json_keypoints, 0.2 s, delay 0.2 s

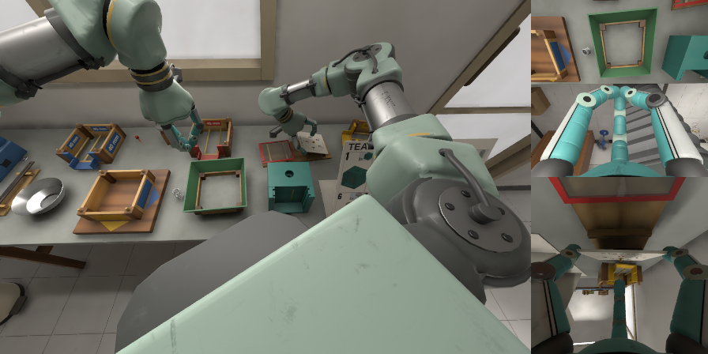R 473 -468 89, -24 -61 -76, 65 -68 34, 89, tips 0 -67 147, 58 40 146, -18 10 142. L 450 -39 304, 0 0 -100, 0 -100 0, 0, tips 0 8 147, 6 -3 147, -7 -3 147. Base. Camera 88 -39 632, 47 -28 -84, -51 -86 0
{"right": {"points": [501.5, -395.1, 179.4, 437.1, -430.6, 70.0, 507.9, -505.1, 107.0], "thumb": [0.0, -66.6, 146.5], "index": [58.3, 40.1, 146.1], "middle": [-17.7, 10.2, 141.9]}, "left": {"points": [450.8, -39.3, 423.6, 450.5, -49.2, 303.5, 450.4, -29.2, 303.6], "thumb": [0.0, 8.4, 146.7], "index": [6.5, -2.8, 146.7], "middle": [-6.6, -2.8, 146.8]}, "base": [0.0, 0.0, 0.000]}

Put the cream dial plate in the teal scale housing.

{"right": {"points": [515.3, -396.8, 273.9, 476.1, -410.9, 152.0, 521.1, -487.3, 182.4], "thumb": [0.0, -44.8, 147.1], "index": [37.3, 10.1, 146.1], "middle": [-17.3, 10.1, 141.1]}, "left": {"points": [450.7, -39.1, 423.6, 450.4, -49.0, 303.6, 450.4, -29.0, 303.6], "thumb": [0.0, 5.1, 145.1], "index": [2.4, 0.2, 144.1], "middle": [-1.6, 1.1, 143.8]}, "base": [0.0, 0.1, 0.000]}
